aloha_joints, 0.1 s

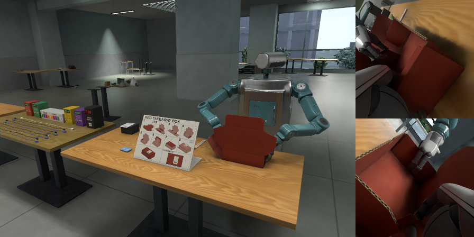R joints 62 38 -62 85 86 -48 -51, 571 -129 792, 21 9 -97, 22 97 14, 0, tips 19 35 108, 20 50 107, 7 45 61. L joints 55 29 -52 85 71 -61 -60, 557 97 774, 29 0 -96, 1 100 1, 8, tips 15 -37 122, 20 -60 123, 4 -61 123. Torso joints 240. Base. Camera 1944 251 1451, -84 -46 -29, -47 88 -3
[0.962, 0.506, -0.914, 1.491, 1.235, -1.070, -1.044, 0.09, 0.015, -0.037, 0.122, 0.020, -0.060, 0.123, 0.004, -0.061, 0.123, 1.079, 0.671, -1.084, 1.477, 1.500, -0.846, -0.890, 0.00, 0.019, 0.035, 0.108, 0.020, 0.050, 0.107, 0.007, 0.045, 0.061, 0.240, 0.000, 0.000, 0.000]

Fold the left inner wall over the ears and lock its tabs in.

[0.947, 0.520, -0.913, 1.527, 1.206, -1.038, -1.041, 0.00, 0.017, -0.057, 0.115, 0.020, -0.050, 0.121, 0.004, -0.057, 0.122, 1.070, 0.665, -1.086, 1.463, 1.510, -0.843, -0.910, 0.00, 0.021, 0.050, 0.101, 0.023, 0.035, 0.094, 0.007, 0.045, 0.063, 0.240, 0.000, 0.000, 0.000]
